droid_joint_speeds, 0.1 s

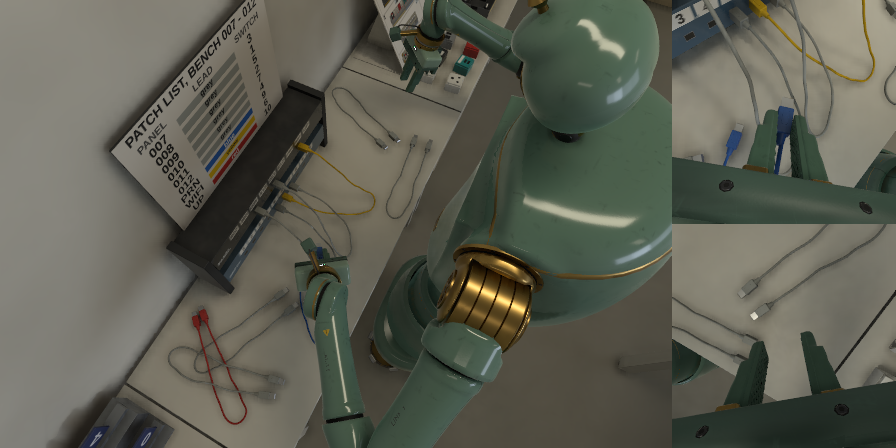R joints 10 47 4 126 113 -137 36, 375 -339 175, 17 18 -97, 70 -71 -1, 33. L joints 6 64 -32 134 64 -51 12, 358 185 126, 42 -56 -72, -81 -59 -1, 14. Torso joints 373. Base. Camera 165 437 998, 21 -35 -91, -88 -47 -2

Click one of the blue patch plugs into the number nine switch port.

[0.00, 0.00, 0.01, -0.01, 0.00, 0.00, -0.01, 0.70, 0.41, -1.03, -0.30, 0.32, -0.65, -1.44, 1.43, 1.00, 0.000, 0.000, 0.000, 0.00]
